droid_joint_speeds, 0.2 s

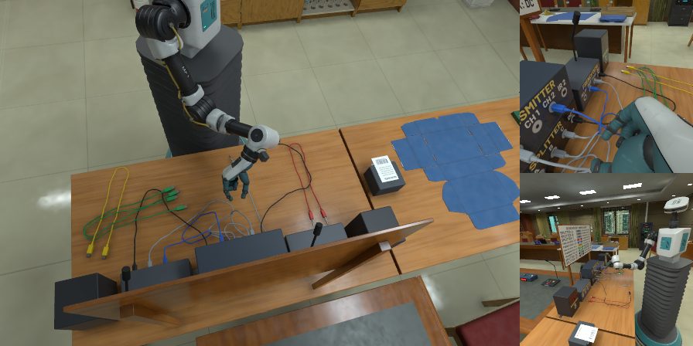R joints 21 4 88 -50 -107 132, 448 -417 198, 43 -45 -79, -73 -69 0, 15, tips 15 26 125, 15 67 125, 7 43 74, -10 40 66, -21 39 59. Torso joints 433. Base. Camera 661 -788 1231, -17 42 -89, 86 51 8

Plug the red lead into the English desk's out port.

[-0.01, 0.02, 0.02, 0.02, 0.00, 0.00, 0.85, 0.000, 0.000, 0.000, 0.000, 0.000, 0.000, 0.000, 0.000, 0.000, 0.000, 0.000, 0.000, 0.000, 0.000, 0.000, 0.000, 0.177, 0.179, 0.00]
